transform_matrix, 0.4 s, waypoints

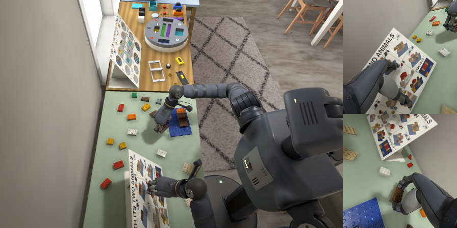R 339 -412 85, 0 1 -100, 81 59 1, 42, tips 15 17 124, 23 74 125, 6 74 125, -10 42 56, -22 41 52. L 420 -60 202, 0 0 -100, -82 57 0, 96, tips 15 12 123, 21 -106 124, 4 -106 125, -13 -107 122, -28 -104 102. Base. Camera 533 179 1159, -20 -52 -83, -96 25 8
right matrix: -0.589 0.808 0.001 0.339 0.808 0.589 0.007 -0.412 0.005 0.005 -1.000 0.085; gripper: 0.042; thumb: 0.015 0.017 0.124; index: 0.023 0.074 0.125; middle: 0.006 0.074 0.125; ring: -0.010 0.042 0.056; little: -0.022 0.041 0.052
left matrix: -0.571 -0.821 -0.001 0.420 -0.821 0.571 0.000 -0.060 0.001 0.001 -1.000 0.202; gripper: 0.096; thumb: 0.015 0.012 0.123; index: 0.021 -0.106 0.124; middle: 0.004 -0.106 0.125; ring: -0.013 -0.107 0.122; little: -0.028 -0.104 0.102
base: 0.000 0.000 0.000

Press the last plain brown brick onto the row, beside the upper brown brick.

right matrix: -0.174 0.985 -0.002 0.270 0.985 0.174 0.012 -0.436 0.012 0.000 -1.000 0.093; gripper: 0.028; thumb: 0.016 0.036 0.121; index: 0.023 0.065 0.124; middle: 0.006 0.065 0.123; ring: -0.011 0.042 0.056; little: -0.022 0.042 0.051
left matrix: -0.571 -0.821 0.000 0.420 -0.821 0.571 0.000 -0.060 0.000 0.000 -1.000 0.202
